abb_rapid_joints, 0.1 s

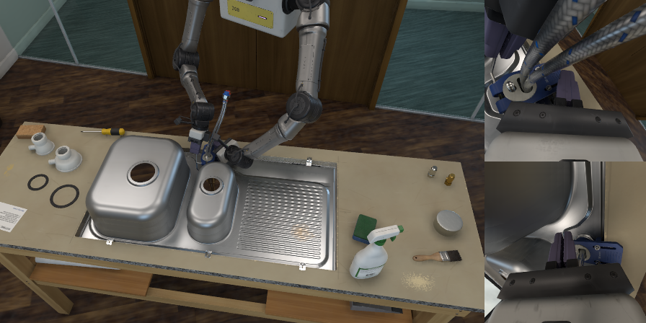R joints 24 9 -55 85 2 -76 -54, 495 -18 50, 46 -1 -89, -84 -33 -44, 2. L joints 49 24 -106 64 -14 48 -121, 411 31 28, -25 -91 -33, -96 21 16, 0. Torso joints 617. Base. Camera 1259 774 1273, -52 -37 -77, -55 83 -3
T_ROB_R: MoveAbsJ [23.5,9.0,-55.0,85.4,1.6,-76.1,-54.3], vmax, fine, tool0;
T_ROB_R: g_MoveTo 2.3;
T_ROB_L: MoveAbsJ [49.1,24.4,-105.7,63.8,-13.7,48.0,-120.9], vmax, fine, tool0;
T_ROB_L: g_MoveTo 0.0;
Set_torso [616.7];
Set_base [0.0,0.0,0.0];

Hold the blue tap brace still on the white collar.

T_ROB_R: MoveAbsJ [27.2,6.0,-54.2,80.5,7.2,-83.1,-58.3], vmax, fine, tool0;
T_ROB_R: g_MoveTo 0.4;
T_ROB_L: MoveAbsJ [49.1,24.5,-105.9,63.9,-13.8,47.7,-120.8], vmax, fine, tool0;
T_ROB_L: g_MoveTo 0.3;
Set_base [0.2,0.0,0.0];
